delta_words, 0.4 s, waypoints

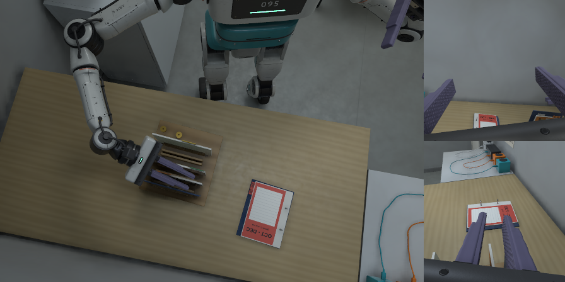R -73 844 42, 83 41 -38, -47 14 -87, 26. L 439 587 299, -41 7 -91, -86 -37 36, 128. Base. Camera 1106, 0 98 19, 100 0 0

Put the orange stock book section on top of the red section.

R left 60 down 61 away 22 tipnear 4 ccw 14 tipleft 11 B500500500
